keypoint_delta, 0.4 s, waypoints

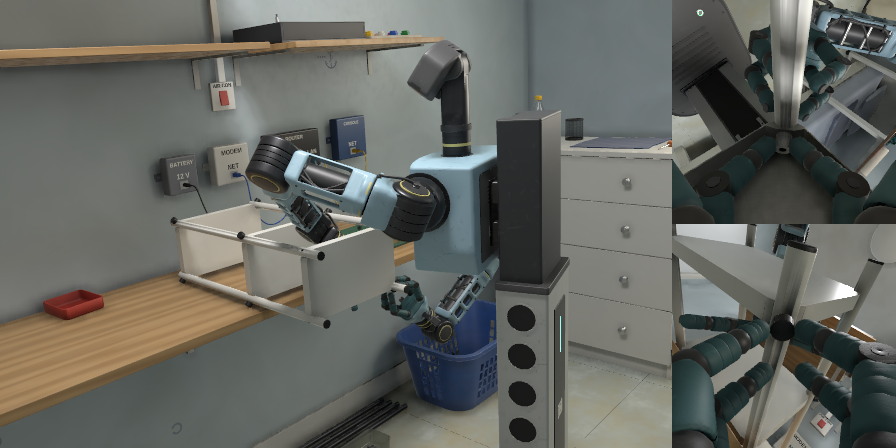R 101 543 1529, -56 -72 -41, 67 -68 30, 17, tips 18 -17 130, 19 15 130, -19 16 130, -19 -17 130. L 69 510 1507, 69 72 13, 56 -63 54, 112, tips 19 92 115, 19 -92 115, -19 -13 132, -19 12 131. Base. Camera 1346, -2 23 97, 100 8 0

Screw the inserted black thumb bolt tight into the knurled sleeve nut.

R501497501494494513520495485t500497501i500505501m500505502r500496501 L501500500499500501499500501t500500500i500501501m500508497r500493497 B500500500
